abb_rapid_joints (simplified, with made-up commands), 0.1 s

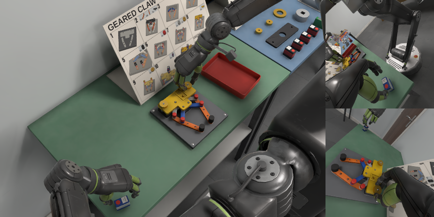R joints 97 35 -122 101 105 -26 -21, 449 -56 64, -1 0 -100, 26 97 -1, 18, tips 14 29 124, 24 63 125, 5 62 125, -10 43 56, -22 41 51. L joints 71 83 -92 102 122 -75 -101, 306 362 61, -2 0 -100, 35 94 0, 50, tips 15 -14 124, 24 -79 125, 6 -79 125, -10 -40 66, -21 -39 60. Torso joints 379. Base. Camera 16 492 915, 40 -40 -82, -70 -71 0
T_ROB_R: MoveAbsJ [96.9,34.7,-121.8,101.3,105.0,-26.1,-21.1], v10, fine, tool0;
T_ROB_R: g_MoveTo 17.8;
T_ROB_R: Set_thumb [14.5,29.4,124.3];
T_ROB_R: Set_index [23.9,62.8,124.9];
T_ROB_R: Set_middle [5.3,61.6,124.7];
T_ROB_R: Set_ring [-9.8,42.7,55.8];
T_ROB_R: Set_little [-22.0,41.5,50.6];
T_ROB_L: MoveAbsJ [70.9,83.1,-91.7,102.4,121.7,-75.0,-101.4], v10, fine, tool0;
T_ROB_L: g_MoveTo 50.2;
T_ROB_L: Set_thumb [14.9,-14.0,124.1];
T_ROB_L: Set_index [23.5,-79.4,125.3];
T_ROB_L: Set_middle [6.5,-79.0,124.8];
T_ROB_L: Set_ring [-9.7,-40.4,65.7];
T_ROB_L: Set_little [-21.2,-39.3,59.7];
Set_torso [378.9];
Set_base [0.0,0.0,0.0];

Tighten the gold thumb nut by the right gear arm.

T_ROB_R: MoveAbsJ [102.2,32.3,-130.1,105.2,87.4,-18.5,7.2], v400, fine, tool0;
T_ROB_R: g_MoveTo 2.9;
T_ROB_R: Set_thumb [18.2,58.7,113.1];
T_ROB_R: Set_index [21.6,49.8,120.7];
T_ROB_R: Set_middle [5.4,49.4,119.1];
T_ROB_R: Set_ring [-9.9,42.9,55.6];
T_ROB_R: Set_little [-21.6,41.5,50.5];
T_ROB_L: MoveAbsJ [70.8,83.1,-91.7,102.4,121.7,-74.9,-101.4], v10, fine, tool0;
T_ROB_L: g_MoveTo 50.3;
T_ROB_L: Set_thumb [15.0,-13.9,124.1];
T_ROB_L: Set_index [23.5,-79.5,125.3];
T_ROB_L: Set_ring [-9.8,-40.5,65.6];
T_ROB_L: Set_little [-20.9,-39.3,59.7];
Set_torso [380.1];
Set_base [0.0,-0.2,0.0];
